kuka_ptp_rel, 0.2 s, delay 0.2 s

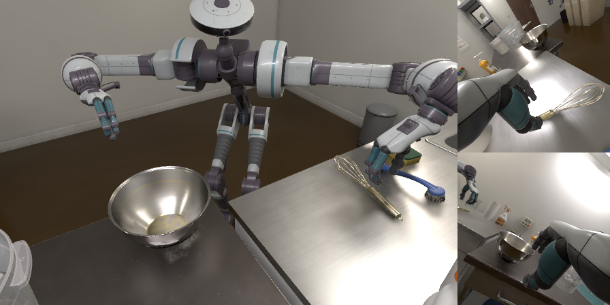R joints 118 84 -73 128 98 -23 -3, 668 -226 154, 44 44 -78, 55 56 63, 69, tips 21 13 153, 30 103 155, 6 103 154. L joints -45 91 97 95 118 -80 -44, 617 577 100, -1 0 -100, -62 78 0, 44, tips 22 -26 153, 30 -90 154, 6 -90 154. Torso joints 289. Camera 1346 365 616, -79 -25 -56, -27 96 -4

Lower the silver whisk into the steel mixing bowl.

R: GRIP(69.8)
L: PTP_REL {A1 -0.24, A2 -0.10, A3 -0.50, A4 0.04, A5 0.01, A6 0.63, A7 -0.39}
L: GRIP(44.5)
